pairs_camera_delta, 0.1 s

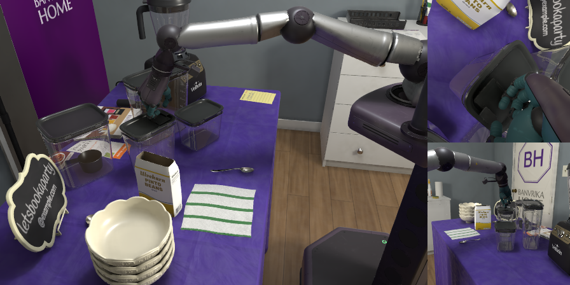R -163 -100 1146, 5 45 89, -60 73 -33, 9, tips 17 30 106, 18 64 107, 7 43 74, -10 40 65, -21 39 59. Camera 745, -2 -83 -56

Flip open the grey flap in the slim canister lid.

position x=+1 y=+1 z=+1 rotation rx=-5.7 ry=-1.3 rz=+3.1 grip=+4 thumb thumb_x=+0 thumb_y=-3 thumb_z=+1 index index_x=-1 index_y=+3 index_z=+0 middle middle_x=+0 middle_y=+0 middle_z=+0 ring ring_x=+0 ring_y=+0 ring_z=+0 little little_x=+0 little_y=+0 little_z=-1
